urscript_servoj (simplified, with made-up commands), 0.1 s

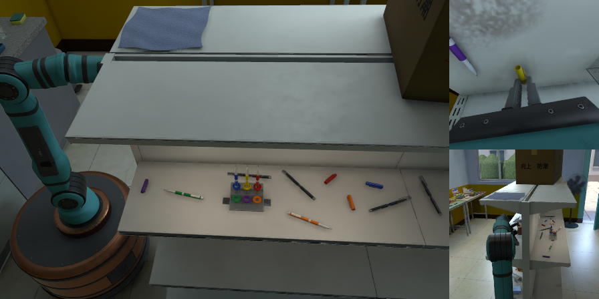R joints -5 -1 103 -29 83 102, 633 -60 28, -3 -48 -88, 100 -4 -1, 12. Base. Camera 675 -965 923, 6 67 -74, 99 -13 -4
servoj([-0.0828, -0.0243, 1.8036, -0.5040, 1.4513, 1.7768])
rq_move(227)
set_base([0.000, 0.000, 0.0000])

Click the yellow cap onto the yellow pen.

servoj([-0.1319, -0.0793, 1.8405, -0.5180, 1.4810, 1.7499])
rq_move(254)
